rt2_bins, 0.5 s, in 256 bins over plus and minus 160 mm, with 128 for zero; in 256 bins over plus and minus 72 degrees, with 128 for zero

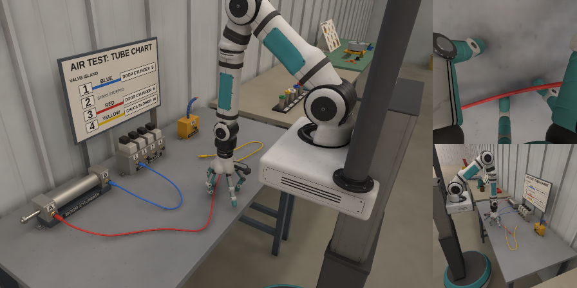R 383 -9 13, 0 0 -100, 85 52 0, 84, tips 0 -52 146, 113 -37 129, 31 39 145, -29 39 145, -113 -37 129. Base. Camera -104 882 771, 44 -75 -49, -85 -52 3

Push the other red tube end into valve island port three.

0 138 134 134 128 128 128 45 128 117 128 128 128 128 136 142 127 119 142 127 128 128 128 128 128 128
